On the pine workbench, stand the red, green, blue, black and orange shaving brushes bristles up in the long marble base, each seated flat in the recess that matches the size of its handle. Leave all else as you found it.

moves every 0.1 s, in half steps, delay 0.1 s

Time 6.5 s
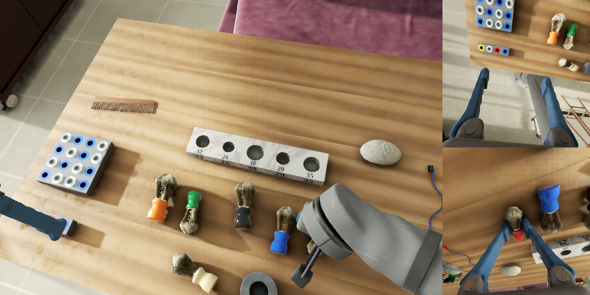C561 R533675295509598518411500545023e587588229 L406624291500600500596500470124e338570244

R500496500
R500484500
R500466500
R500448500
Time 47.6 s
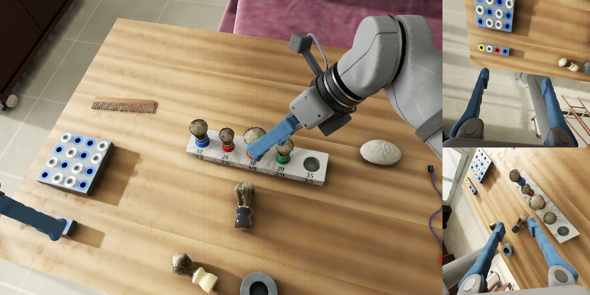C561 R505632323447585498568544559055e574584249 L406624291500600500596500470124e338570244

R468530453450550448500
R468544453454550448500
R467560455459550447500
R470580456464550447500
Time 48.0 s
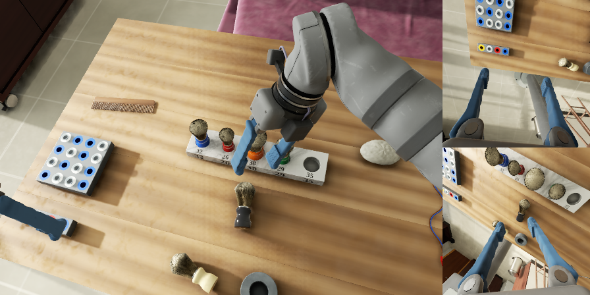C561 R500636315469593483590535525055e566581257 L406624291500600500596500470124e338570244

R475592461471544450500
R480598468478536458500
R486590475486526469500
R490576484492516480500
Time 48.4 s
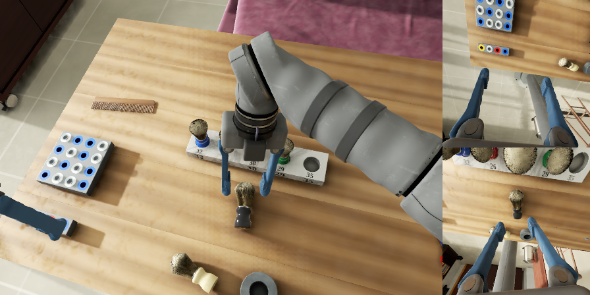C561 R495649309489595471599510496055e557583264 L406624291500600500596500470124e338570244

R495556491496510489500
hold
hold
R500504500
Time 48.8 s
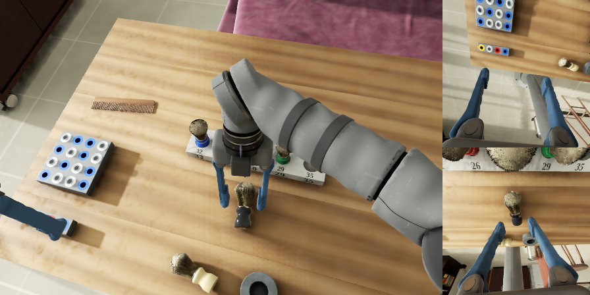C561 R494659307495595468599501488055e553587266 L406624291500600500596500470124e338570244

hold
hold
R499520497501498498500
R497540496
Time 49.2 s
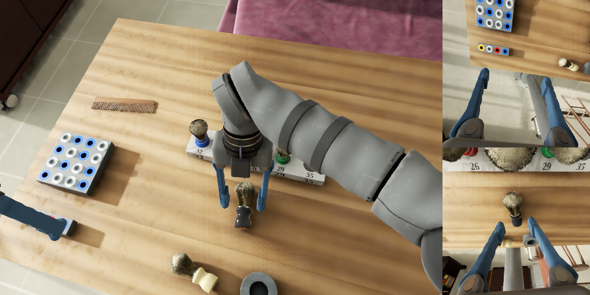C561 R494660307495595469599501488055e553588266 L406624291500600500596500470124e338570244

R498560495
R498566495
R498558495
R500544496
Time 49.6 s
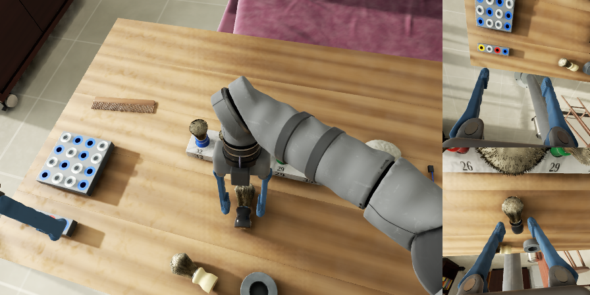C561 R494669306497595469599500489055e552591266 L406624291500600500596500470124e338570244

R499526497
hold
R500504500
R500502500500500500460
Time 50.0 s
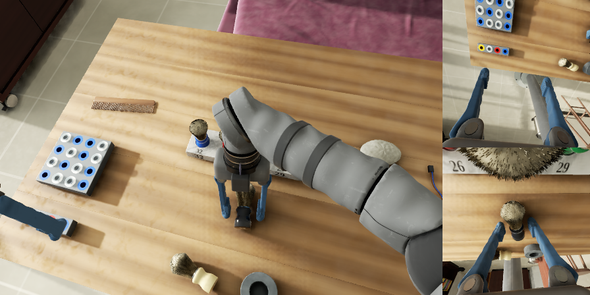C561 R494673306496595469599500489055e552594266 L406624291500600500596500470124e338570244

R500500500500500500460
R500500500500500500460
R500500500500500500460
R500500500500500500468
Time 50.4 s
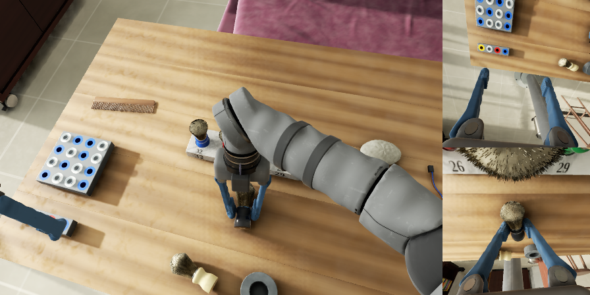C561 R494673306496595469599500489031e551594266 L406624291500600500596500470124e338570244

hold
R500496500
R500484500
R500468500
R500450500
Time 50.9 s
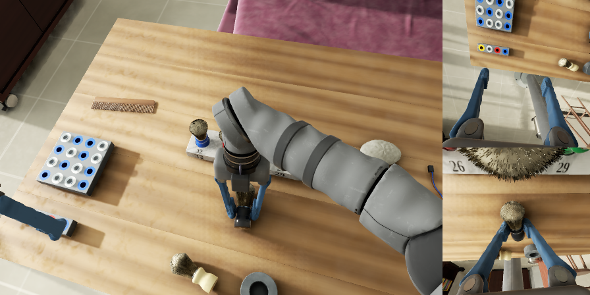C561 R494673306496595469599500489030e552594266 L406624291500600500596500470124e338570244

R500440500
R500452500
R500470500
hold
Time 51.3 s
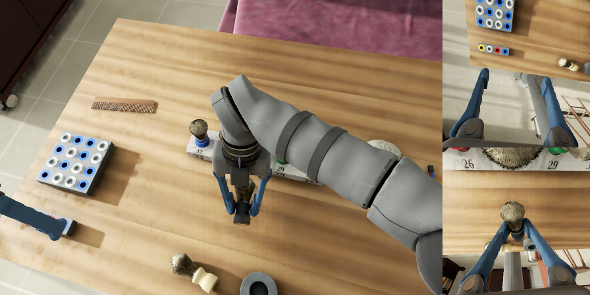C561 R494665306496595469599500489030e553590266 L406624291500600500596500470124e338570244

hold
hold
hold
R503486504505492509500
R506472505508484520500
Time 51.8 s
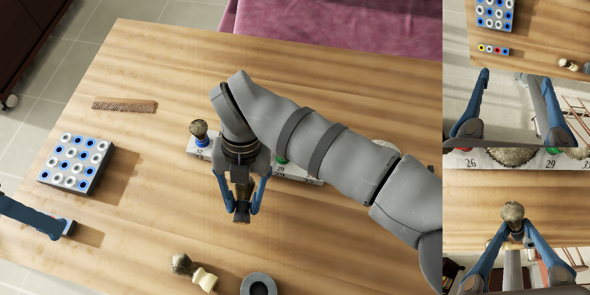C561 R494663306496595469599500489030e553589266 L406624291500600500596500470124e338570244

R516458512515474534500
R525452517519468543500
R538454523526462551500
R549458527531458555500
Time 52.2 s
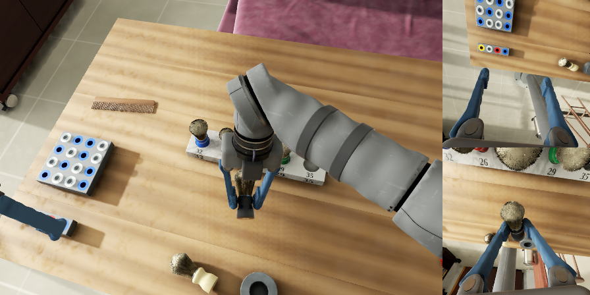C561 R496658307486596474599515501030e560588262 L406624291500600500596500470124e338570244

R558464531535456555500
R565470532540456555500
R568476534545458553500
R572480535549458551500
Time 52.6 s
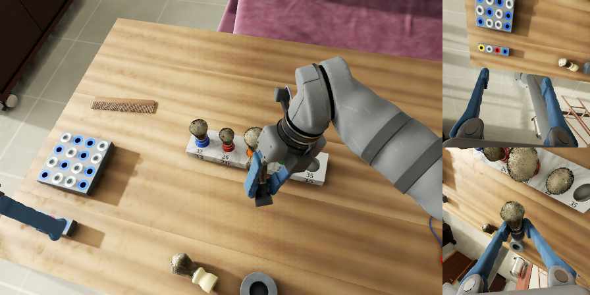C561 R504652312463592485587540528030e572588251 L406624291500600500596500470124e338570244

R574484536554460549500
R573488538558462546500
R574492539561466543500
R574496541562468542500
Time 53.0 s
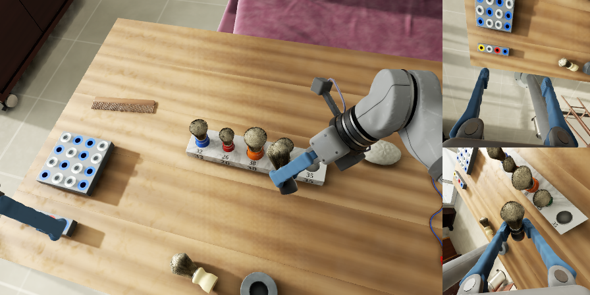C561 R515649317441581497564549559030e581590240 L406624291500600500596500470124e338570244

R572500540566470539500
R569504541568474538500
R563510540572476535500
R554518540571480533500
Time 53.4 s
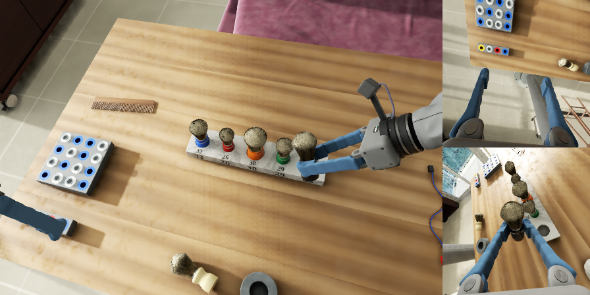C561 R526649323424563511542536583030e584593234 L406624291500600500596500470124e338570244

R534534539565484527500
R514546536556490523500
R496552527539494515500
R487550518
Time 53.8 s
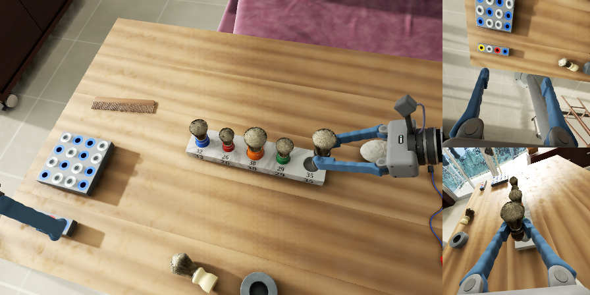C561 R533653330413544522529510595030e581602235 L406624291500600500596500470124e338570244

R488534510512500504500
R494520504
hold
hold
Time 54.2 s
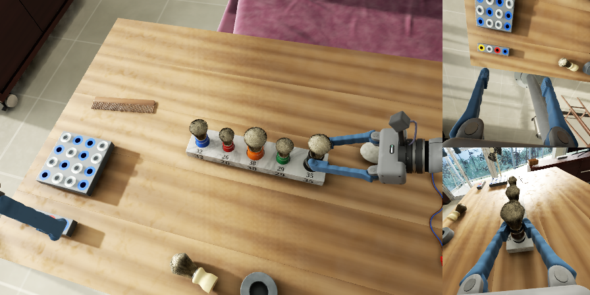C561 R532659332411538525528501596030e578607237 L406624291500600500596500470124e338570244

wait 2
R498500499
R496504500
R496506500501500498500
R496510500
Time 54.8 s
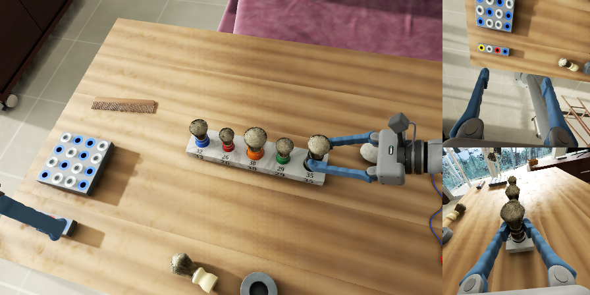C561 R531660332411538526528500596030e578607237 L406624291500600500596500470124e338570244

R497512501
R500514500500500500500
R500516500
R500516500
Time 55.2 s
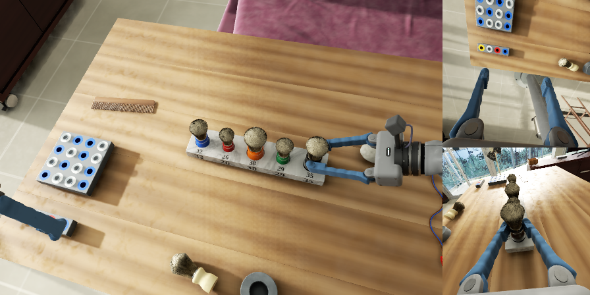C561 R531662332411538526528500596030e577608237 L406624291500600500596500470124e338570244

R500516500
R500514500
R500514500
R500512500
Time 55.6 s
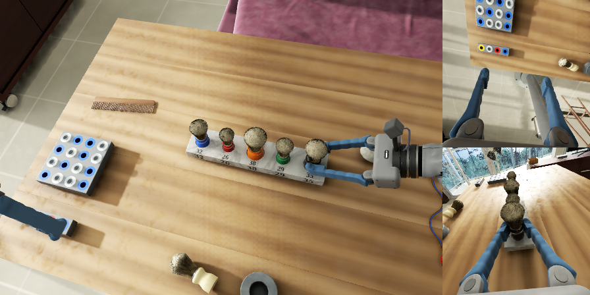C561 R531664332411538526528500596030e576609238 L406624291500600500596500470124e338570244

R500510500
hold
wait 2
R500502500500500500516
hold
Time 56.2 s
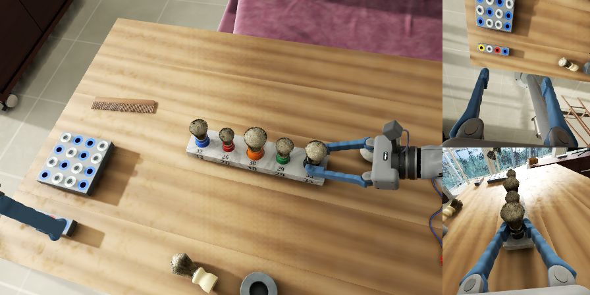C561 R531666332411538526528500596030e576610238 L406624291500600500596500470124e338570244

hold
hold
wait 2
R507494499
R520484496
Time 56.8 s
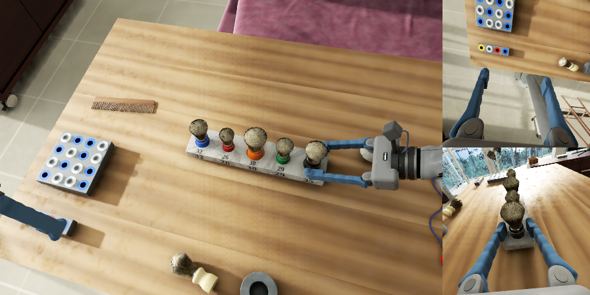C561 R531666332411538526528500596046e575610238 L406624291500600500596500470124e338570244

R536470491
R552456485
R560442483
R562428482
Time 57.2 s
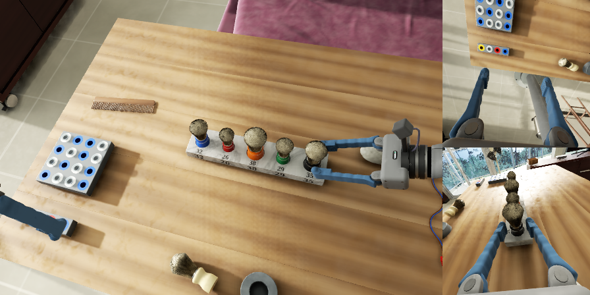C561 R535662331411538526528500596046e577608237 L406624291500600500596500470124e338570244

R557422484
R545420486
R532430489
R524444492
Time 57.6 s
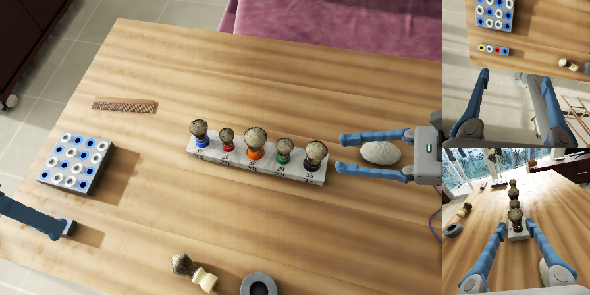C561 R545651328411538526528500596046e582602234 L406624291500600500596500470124e338570244

R516464495
R510480498
hold
R503498499
